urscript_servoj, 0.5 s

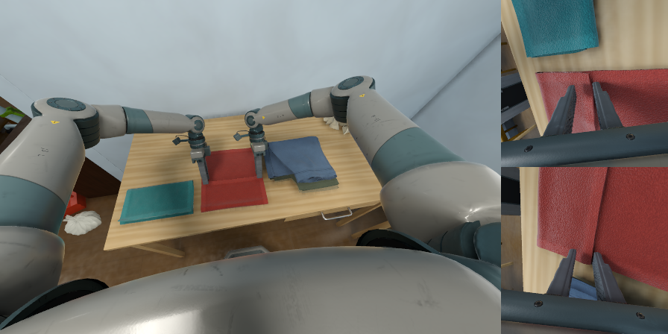R joints 79 19 -116 77 -68 75 -39, 518 -110 835, -49 0 -87, 87 0 -49, 30. L joints 81 20 -120 77 115 -74 -42, 522 139 835, -49 0 -87, 87 0 -49, 30. Torso joints 814. Base. Head -9 57. Camera 126 -10 1525, 53 -8 -84, -15 -99 0
servoj([1.3844, 0.3258, -2.0288, 1.3430, -1.1781, 1.3164, -0.6770]) # right
rq_move(196) # right
servoj([1.4190, 0.3564, -2.0917, 1.3481, 1.9998, -1.2902, -0.7305]) # left
rq_move(196) # left
set_torso([0.814])
set_base([0.000, 0.000, 0.0000])
set_head([-0.1515, 1.0006])

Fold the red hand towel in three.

servoj([1.4415, 0.3528, -2.0638, 1.4567, -1.3811, 1.1402, -0.5401]) # right
servoj([1.4770, 0.3839, -2.1286, 1.4628, 1.8005, -1.1026, -0.5917]) # left
